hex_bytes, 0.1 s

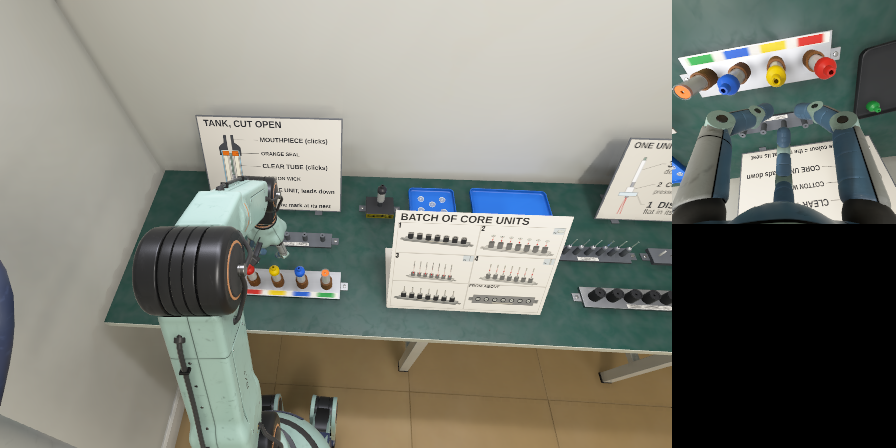R -184 844 468, -5 100 4, -74 -7 67, 28, tips 0 -22 146, 19 11 147, -19 11 147. Base. Camera 996, -1 84 54, 100 2 0

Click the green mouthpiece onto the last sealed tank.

85B91983781C7F9892CCD800800800800800800800800800800800800
